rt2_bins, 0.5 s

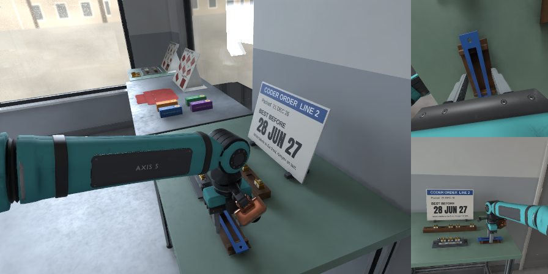R 438 148 25, 0 0 -100, 99 12 0, 52. Camera 316 -306 524, 15 88 -45, 98 -21 -7

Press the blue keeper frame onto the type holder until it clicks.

0 128 128 128 128 127 128 255
